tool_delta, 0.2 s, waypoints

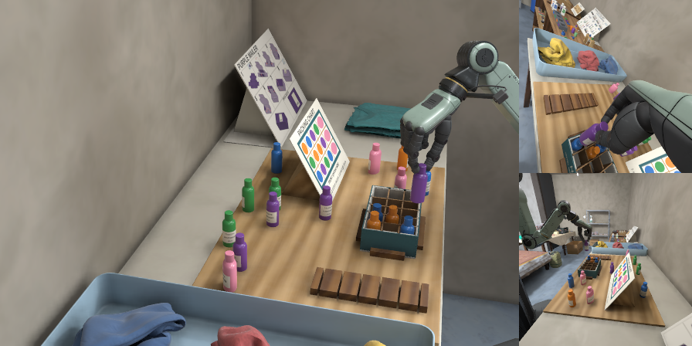R 361 666 1319, -5 100 -3, -89 -6 -45, 5, tips 20 39 148, 21 73 149, 9 54 75, -14 52 67. Base. Camera 908, 0 46 89, 100 0 0

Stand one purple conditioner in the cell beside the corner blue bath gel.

R472489520501499500495t502511497i502490497m500499501r500500500 B500500500
